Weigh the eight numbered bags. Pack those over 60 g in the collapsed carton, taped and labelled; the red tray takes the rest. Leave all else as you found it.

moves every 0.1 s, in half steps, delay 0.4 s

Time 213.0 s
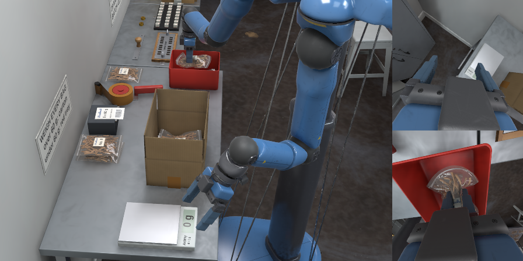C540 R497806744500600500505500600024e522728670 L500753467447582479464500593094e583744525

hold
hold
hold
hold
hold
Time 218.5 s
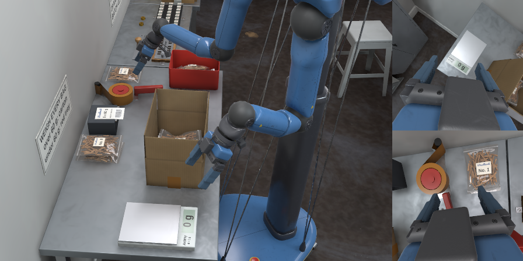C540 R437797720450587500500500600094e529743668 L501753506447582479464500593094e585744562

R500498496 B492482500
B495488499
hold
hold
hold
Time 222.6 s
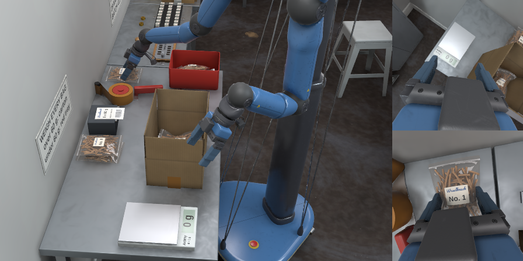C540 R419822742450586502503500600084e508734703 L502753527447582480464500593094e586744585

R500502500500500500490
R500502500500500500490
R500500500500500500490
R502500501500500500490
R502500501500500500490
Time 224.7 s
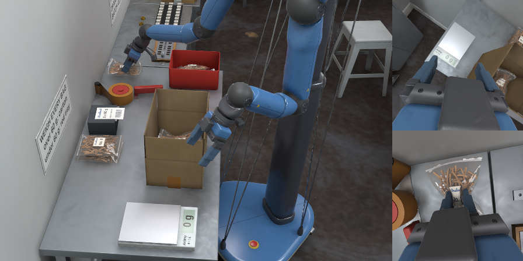C540 R420814742450587502503500600027e513737700 L502753527447582479464500593094e586744585

hold
hold
hold
R508460502
R512426503
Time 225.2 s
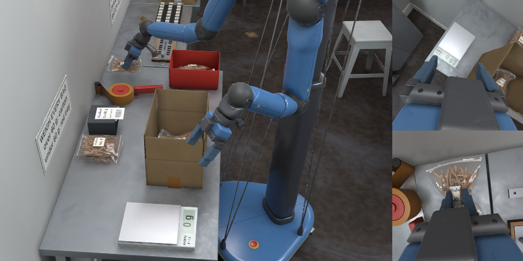C540 R421812742450587502503500600027e514738699 L502753527447582479464500593094e586744585

R510444503
R504482500
R500498500
hold
hold
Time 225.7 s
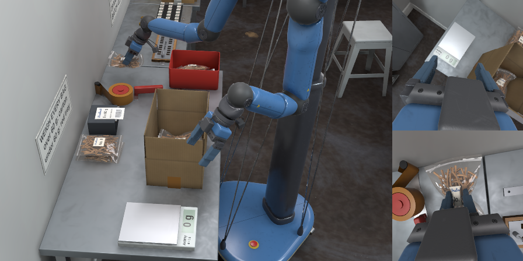C540 R422804742450587502503500600027e517739698 L502753527447582479464500593094e586744585

hold
hold
hold
hold
hold
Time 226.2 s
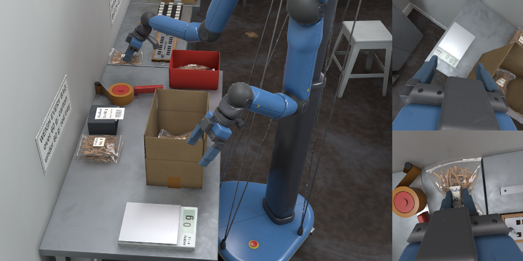C540 R422801742450587502503500600027e518739698 L502753527447582480464500593094e586744585

hold
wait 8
R509476449
R516452397
R522444375
R522442375
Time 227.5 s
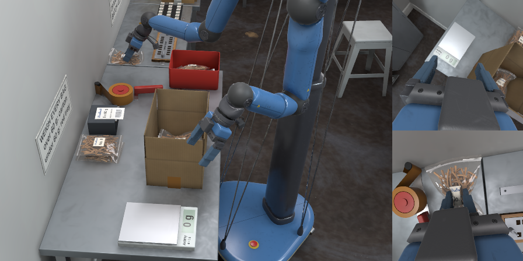C540 R422801742450587502503500600027e518739698 L502753527447582480464500593094e586744585

R521444374
R520448376497502501500
R519448378
R519448378
R518448375
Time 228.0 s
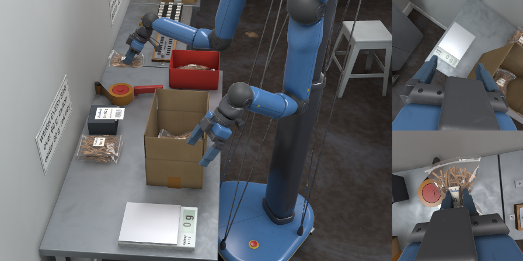C540 R426790718450587502503499600027e529743687 L502753527447582479464500593094e586744585

R519448374500500500500
R517448373500502500500
R517448373
R516450375
R516452375498500499500
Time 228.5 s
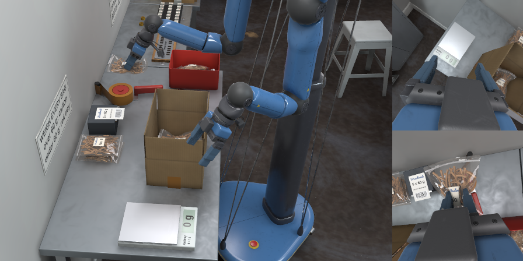C540 R432776685450586502505500600027e539744681 L502753527447582479464500593094e586744585

R517452373498502499500
R517452373
R518454371
R520454372498500499500
R521456373
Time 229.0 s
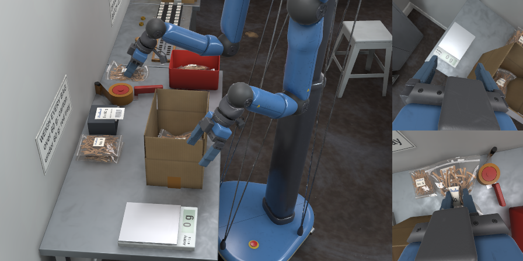C540 R436762651450586503506499600027e533744677 L502753527447582479464500593094e586744585

R521456374500502500500
R521458374
R523458374
R526458373498500499500
R527458375
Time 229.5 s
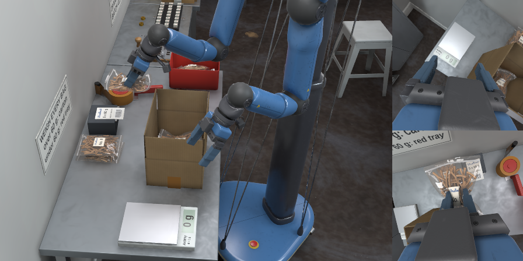C540 R441750616450586504507500600027e521739661 L502753527447582479464500593094e586744585

R529460376
R527462384
R517476428
hold
hold
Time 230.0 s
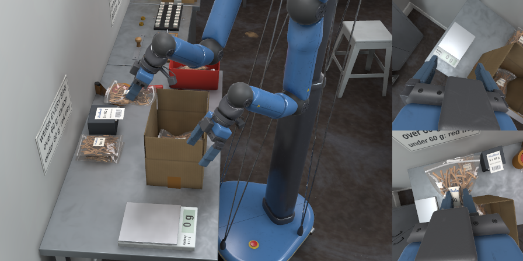C540 R448739581450587504509500600027e515728637 L502753527447582479464500593094e586744585

hold
hold
hold
R500500500500502500500
hold
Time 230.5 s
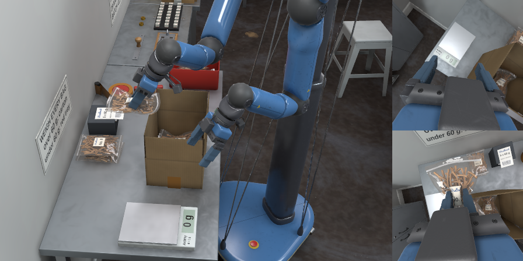C540 R452734565450587504508500600027e514719626 L502753527446582480464500593094e586744585

R500498500500500500500
hold
hold
hold
B502504500
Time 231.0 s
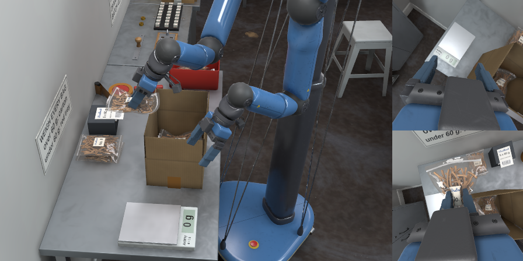C540 R451734566450587504509500600027e514720626 L502753527447582480464500593094e586744585

B506514500
B511526501
B517538501
B521547501
B524553501
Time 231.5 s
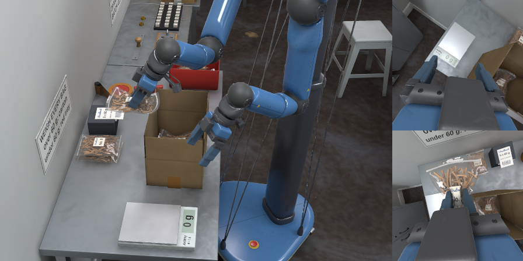C540 R451734566450587504509500600027e514720625 L502753527447582479464500593094e586744584

B525556502
B525557501
B523554501
B521548501
B518540501
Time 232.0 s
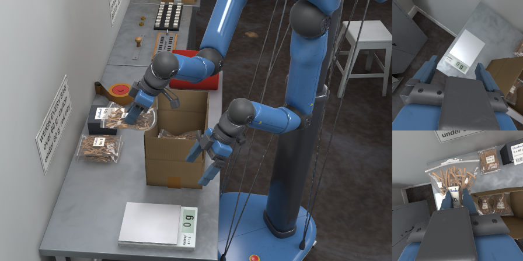C540 R450734542450587504508500600027e512720602 L501753503447582479464500593094e585744561

B514531501
B508519501
B503507500
hold
hold
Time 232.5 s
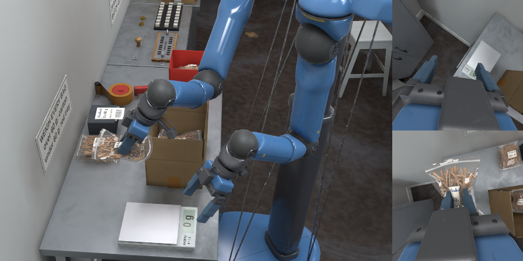C540 R449734510450587504508500600027e511720571 L500753471447582479464500593094e584744531

hold
hold
hold
hold
hold
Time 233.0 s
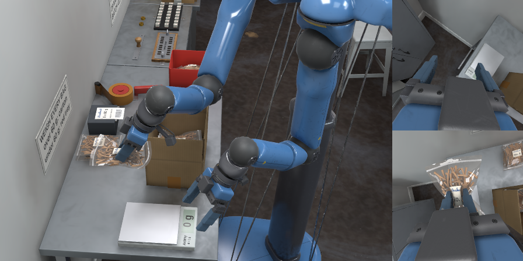C540 R449734505450587504508500600027e511719566 L500753467447582479464500593094e583744525

hold
hold
hold
R515548505
R527596509
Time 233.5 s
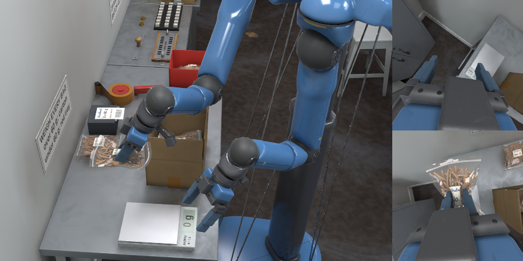C540 R449734504450587504508500600027e511720566 L500753466447582479464500593094e584744525

R534616512
R535612515
R538612519
R536610518
R533612514
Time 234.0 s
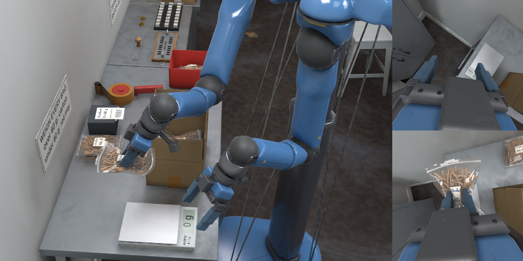C540 R451744506450587504508500600027e514724570 L500753467447582479464500593094e583744525

R530612512
R524612510
R519610507
R511594505
R505576503
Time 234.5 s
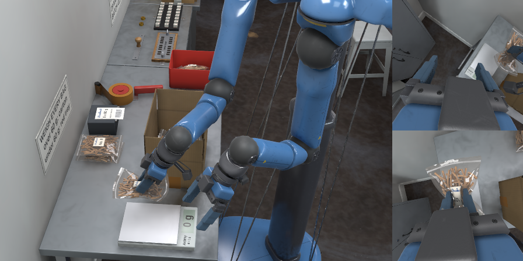C540 R461775510450587504508500600027e522733581 L500753467447582479464500593094e583744525

R503566499
R500560500500500500539
R500534500
R500510500
hold
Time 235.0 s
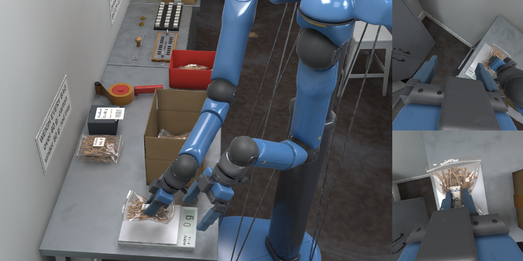C540 R465803512450587504508500600027e523734582 L500753467447582479464500593094e584744525

hold
hold
R502496501
R500476500
R506454501500500496528
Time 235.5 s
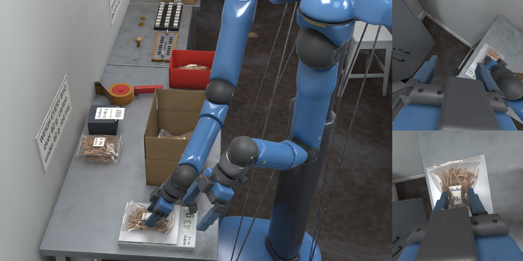C540 R465811512450587504508500600056e522732579 L500753467447582479464500593094e584744525

R539452506497500474500
R579464512495500451500
R607484517494500435500
R612500517494500430500
R573504509498500454500
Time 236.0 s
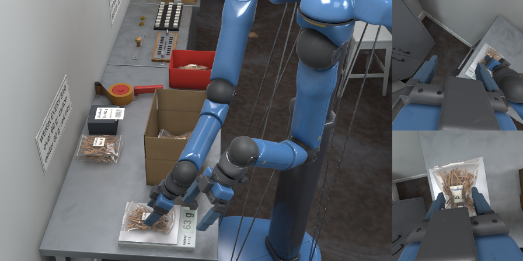C540 R465806512451587504508500600066e523733581 L500753467447582479464500593094e584744525

R528502503500500482500
hold
hold
hold
hold
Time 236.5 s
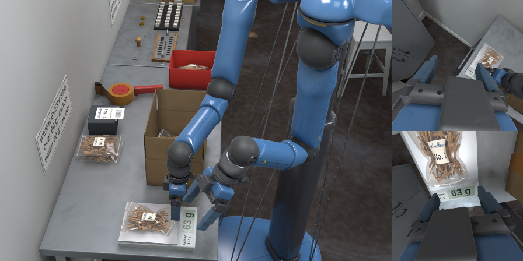C540 R489802515498600500508501600094e524736588 L500753467447582479464500593094e584744525

hold
R501500498
hold
hold
hold
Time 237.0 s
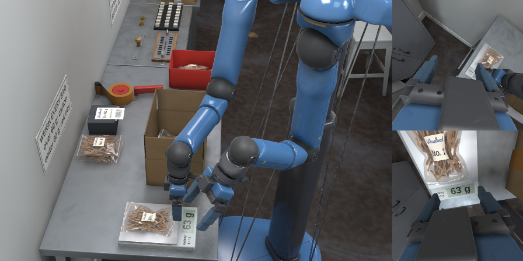C540 R489802515500600500508500600094e523736588 L500753467447582479464500593094e584744525

R455504496499488511500
R409508491498476521500
R390508488499470524500
R394510490499470524500
R409520491498476521500
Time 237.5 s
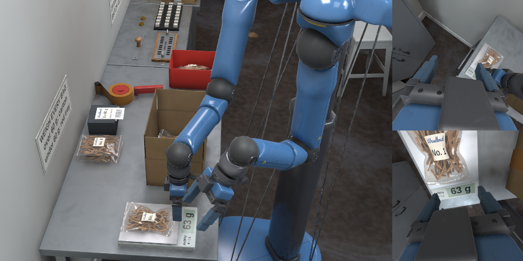C540 R488802515499600500507500600094e523736587 L500753467447582479464500593094e584744525

R432534493498482517500
R462546495499490511500
R487550498
R498532499499498502500
hold
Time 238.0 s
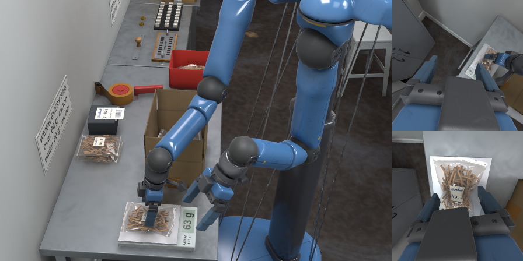C540 R462807512480598496483500599094e516732582 L500753467447582479464500593094e584744525

R502502501
R502502501500500500490
R500500500500500500490
R500500500500500500490
hold
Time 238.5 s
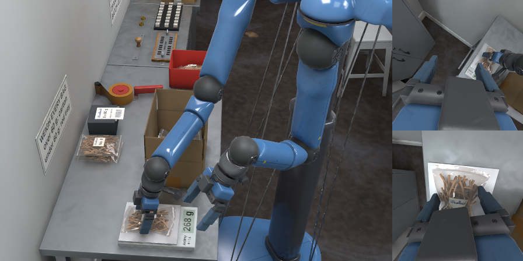C540 R459814512476597495479500598094e512729578 L500753467447582479464500593094e584744525

R500500500498500499490
R500500500498500499490
R500500500500500500490
R500500500500500500490
R500500500500500500490
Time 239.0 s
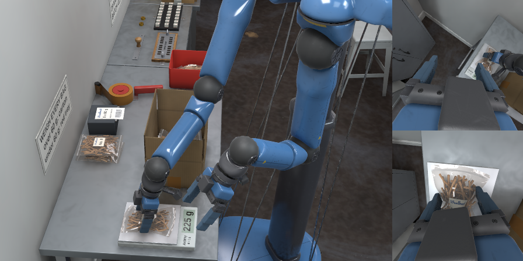C540 R459815512476597495479500598078e512729578 L500753467447582479464500593094e584744525

R500500500500500500490
R502500501500500500490
R502500501500500500490
R500502500500500500490
R500502500500500500490
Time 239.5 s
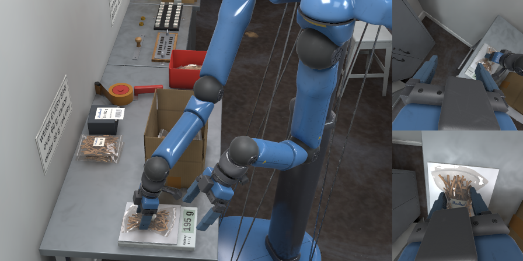C540 R459815512476597495479500598056e512729578 L500753467447582479464500593094e584744525

R500500500500500500490
R500500500500500500490
R500502500500500500490
hold
R500494500
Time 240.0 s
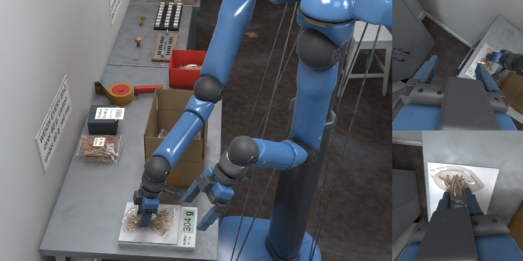C540 R459815512476597495479500598033e512729578 L500753467447582479464500593094e584744525

R500464500
R500432500
R500416500
R499434502
R499470502
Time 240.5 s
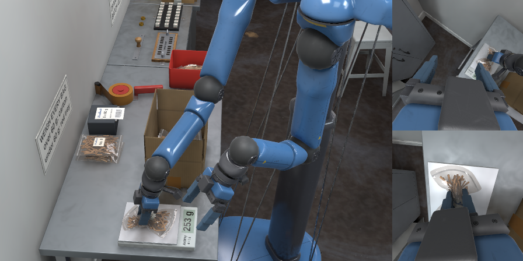C540 R459813512476597495479500598024e513729578 L500753467447582479464500593094e584744525

hold
hold
R500500500
hold
hold
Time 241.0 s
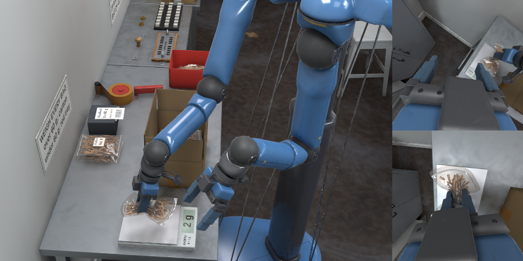C540 R459798512476597494479500598024e515732582 L500753467447582479464500593094e583744525

R500496500
R500488496
R501482494
R500486496
hold
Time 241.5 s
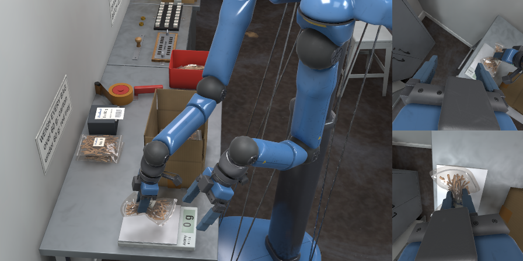C540 R459799512476597495479500598024e515732582 L500753467447582479464500593094e583744525

R500498500
hold
hold
hold
hold
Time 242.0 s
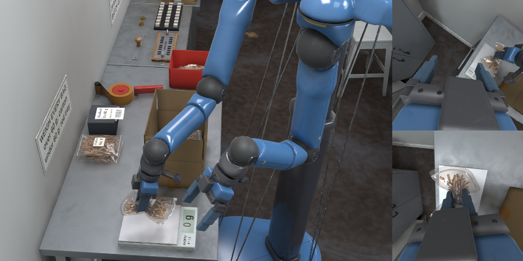C540 R459796511476597495479500598024e515732582 L500753467447582479464500593094e584744525

hold
hold
hold
hold
hold
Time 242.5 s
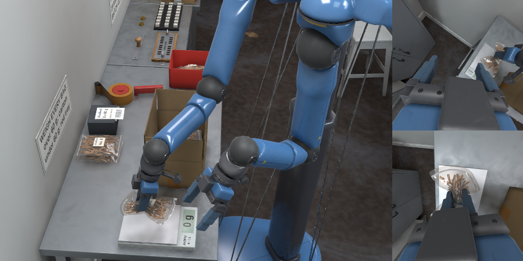C540 R459796511476597495479500598024e515732582 L500753467447582479464500593094e584744525

hold
hold
hold
hold
hold
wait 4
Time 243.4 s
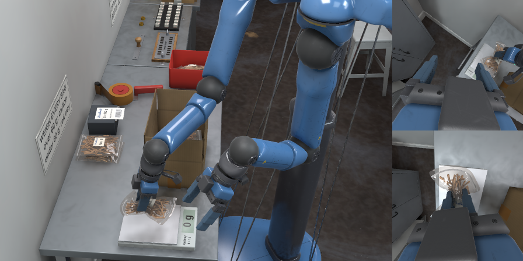C540 R459796511476597495479500598024e515732582 L500753467447582479464500593094e584744525

R497448514501504507500
R494396530500506513500
R498378541499508515500
R500382549501510516500
R505386558502510519500
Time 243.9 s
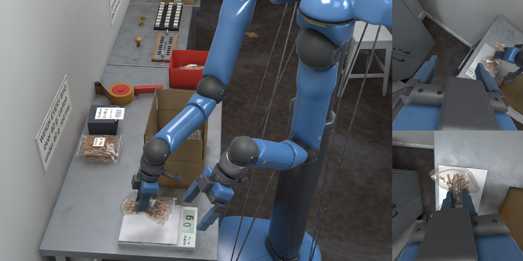C540 R459795512476597495479500598024e515732582 L500753467447582479464500593094e584744525

R508392564500512522500
R515400574501512525500
R522410587500514527500
R529426599499516529500
R536444607500516531500
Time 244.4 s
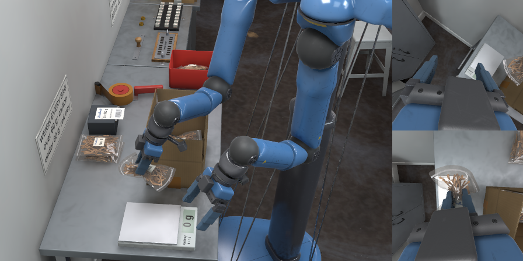C540 R458763524460592497488498599024e520736589 L500753467447582479464500593094e583744525

R545470613500516531500
R550492616499514529500
R552516612500508518500
R553538604501504507500
R550560594498502504500
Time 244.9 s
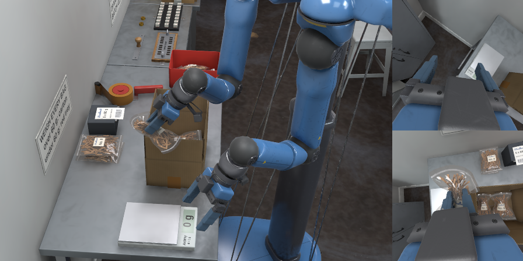C540 R466743549437578502502498600024e531742604 L500753467447582479464500593094e583744525

R542576577499500497500
R524586545499500470500
R508590515497502443500
R499590497494502430500
R498588495494500430500
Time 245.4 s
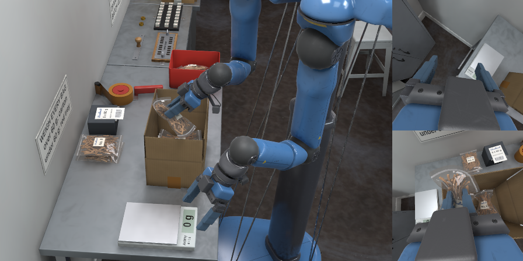C540 R480753577429570505507500600024e547742640 L500753467447582479464500593094e583744525

R500590496494500435500
R503594499495500442500
R503596504497500461500
R501592503498500481500
R502586501
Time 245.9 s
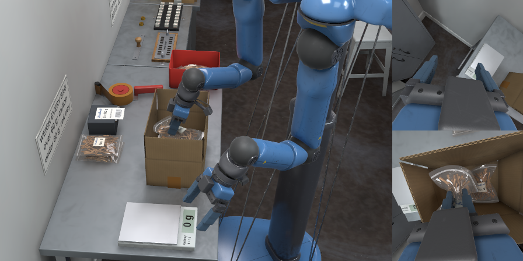C540 R482777581475597502508500600024e553742635 L500753466447582479464500593094e584744525

R503576499
R503564499500500500500
R501550498500500500536
R500526500
hold
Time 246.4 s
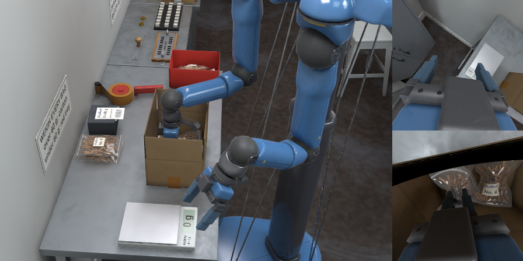C540 R482803581500600500508500600024e547744627 L500753467447582479464500593094e583744525

hold
hold
R500500500
hold
hold
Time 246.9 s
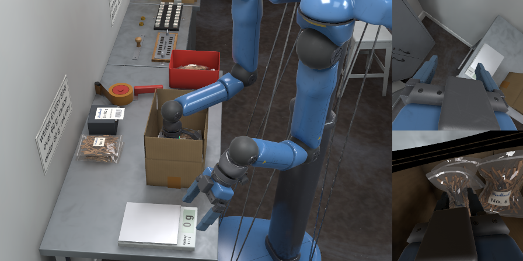C540 R482812581500600500508500600053e547744626 L500753467447582479464500593094e584744525

hold
hold
hold
hold
hold
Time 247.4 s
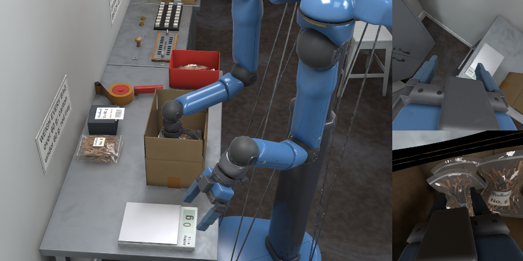C540 R482812581500600500508500600060e547744626 L500753467447582479464500593094e584744525

hold
R500456500500500500510
R500412500
R500398500499500502500
R500400500501500507530
R500398500502500528500
R500400500505500549500
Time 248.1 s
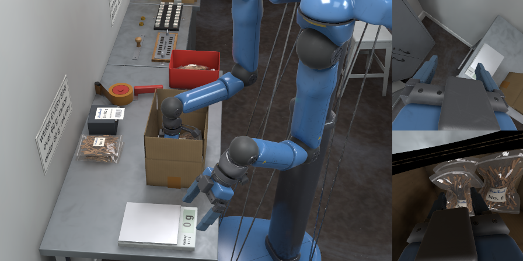C540 R482805581500600500508500600060e547744627 L500753467447582479464500593094e584744525

R501410503507500563500
R501416503506500570500
R502418501506500574500
R495420502504498569500
R466440510501498534500
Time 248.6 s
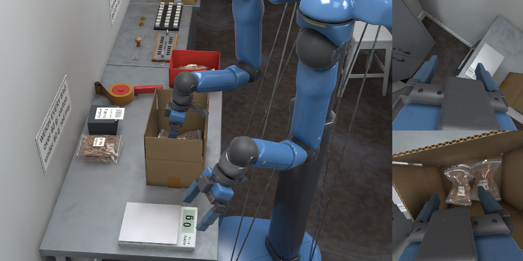C540 R482778581474596502508500600093e551743632 L500753467447582479464500593094e584744525

R437462520499500497500
R422476526499500479500
R420492527500500473500
R418506531499500470500
R412522535498500468500
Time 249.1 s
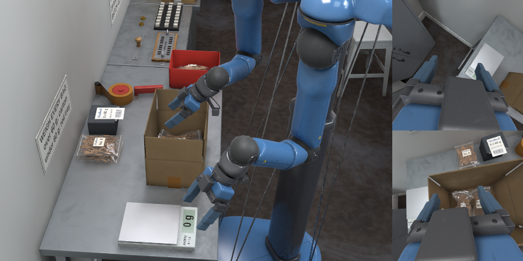C540 R477759583433574505507500600093e553739649 L500753467447582479464500593094e584744525

R404540537498500463500
R404554537498500463500
R407564535498500463500
R413572533497500465500
R418574531498500468500
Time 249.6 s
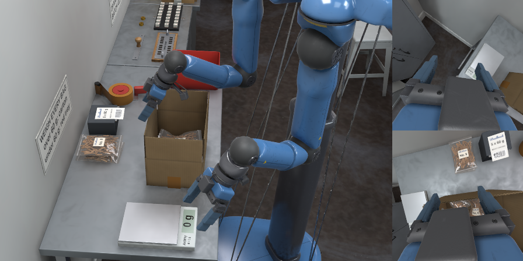C540 R454761591455589503507500600093e546744625 L500753466447582479464500593094e584744525

R424574527499500470500
R428572525500500473500
R445558517499500479500
R474530507
R496508500501500498500
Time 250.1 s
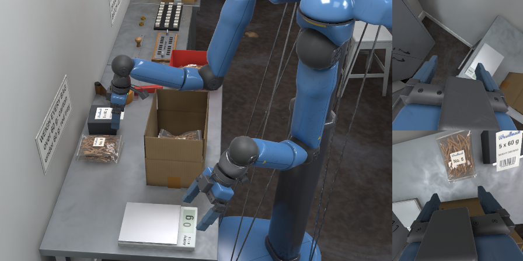C540 R429780600488599501506500600093e516741616 L500753467447582479464500593094e583744525

hold
hold
R476538504500498500500
R452580507500494500500
R452590507500492500500
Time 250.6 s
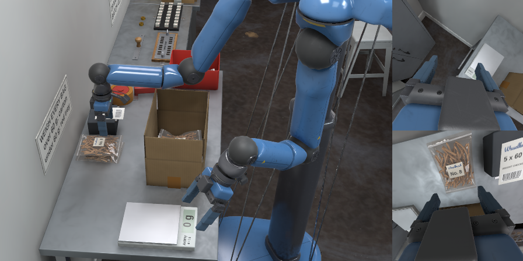C540 R420790604501600500506500600093e499734615 L500753467447582479464500593094e583744525

R463584506499494502500
R480574504
R496560500
R502534501
hold
